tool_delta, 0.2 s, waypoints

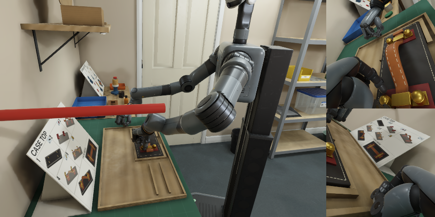R -229 609 1119, -21 91 -37, -45 -42 -79, 0, tips 35 62 81, 22 20 99, 6 44 75, -13 40 67. L -80 575 878, -3 100 3, 65 4 -76, 10, tips 16 -28 124, 25 -65 125, 6 -44 75, -13 -40 66. Base. Camera 1440, 2 38 92, 100 -5 0

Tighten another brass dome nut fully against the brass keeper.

R502499504500500500502t493482506i505559524m500500500r500500501 L499501500500500500501t502500500i500500500m500500500r500499499 B500500500
